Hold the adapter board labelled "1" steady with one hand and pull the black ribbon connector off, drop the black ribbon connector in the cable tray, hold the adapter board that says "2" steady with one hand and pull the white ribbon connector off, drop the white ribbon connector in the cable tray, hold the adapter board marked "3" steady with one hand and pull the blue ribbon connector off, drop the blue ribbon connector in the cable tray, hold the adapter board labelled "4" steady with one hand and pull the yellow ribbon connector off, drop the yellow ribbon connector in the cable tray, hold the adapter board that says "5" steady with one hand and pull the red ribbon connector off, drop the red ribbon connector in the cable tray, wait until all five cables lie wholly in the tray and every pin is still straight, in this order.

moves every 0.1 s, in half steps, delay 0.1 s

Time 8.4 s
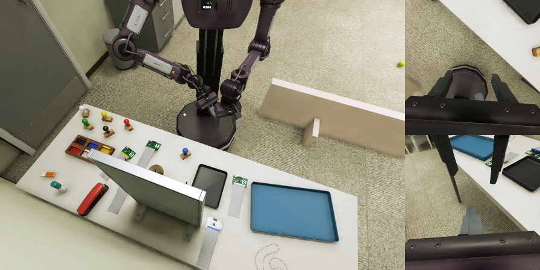C560 R522719400554553434423499437000e419645440 L530711388503599490403500474072e571669473

B507498482
B512496469
L497500499 B517494457
B521492447
B523491439
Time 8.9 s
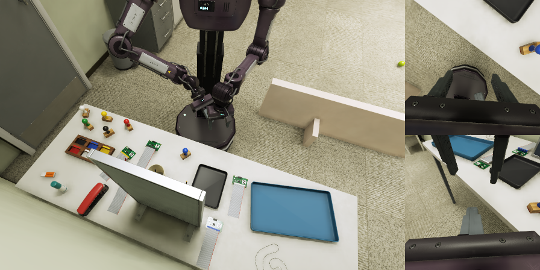C560 R515719396549553431418499442000e412645444 L522711384502599490402500481072e566669463

B526490432
B528489427
B528489426
B528489426
B527489429
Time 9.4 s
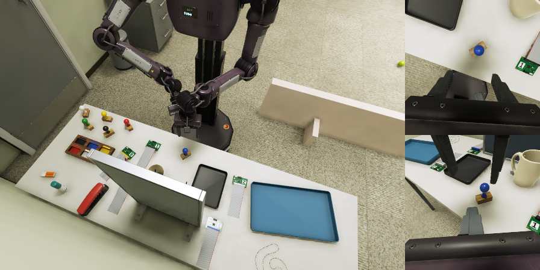C560 R479719385528553420406499467000e395645458 L482711371499599490400500509072e549669436

B525490434
B522491441
B519492449
B516494460
B511497472
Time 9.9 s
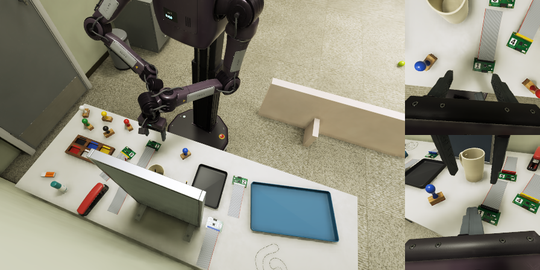C560 R446719384508553416400500491000e383645475 L446711369497599490405500533072e528669417

B506499484
hold
hold
hold
hold
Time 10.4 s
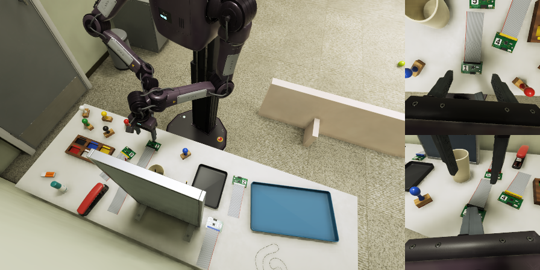C560 R439719384503553415400499497000e381645479 L438711370496599490408500538072e522669413

hold
hold
hold
hold
R502514495 L503510501500500500494
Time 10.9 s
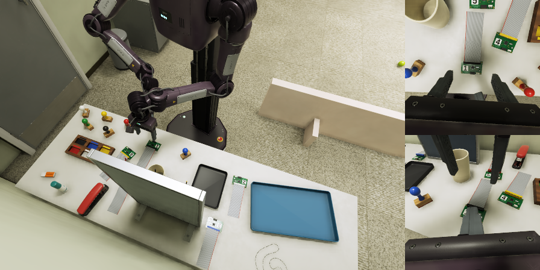C560 R439719384503553415400499497000e381645479 L438711370496599490407500538072e522669413

R501532487500498500500 L503526501
R502548475 L502544499500498500500
R501560469500498500500 L501556497
R503554463 L502560499
R504542461 L502560499
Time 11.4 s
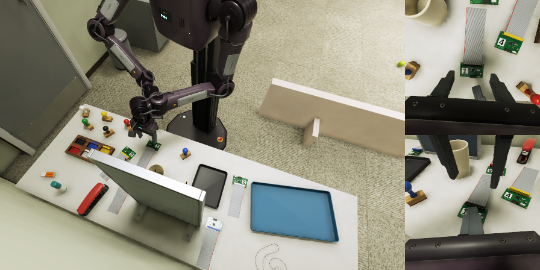C560 R439728380504553415400500495000e386649475 L438718370497599490407500537066e523669412

R504532474 L502558499499498503500
R502528490 L502552499
R498526501504498500500 L503542501500498500500
R499524507507498501500 L501532502
R496532515510500502500 L501524502
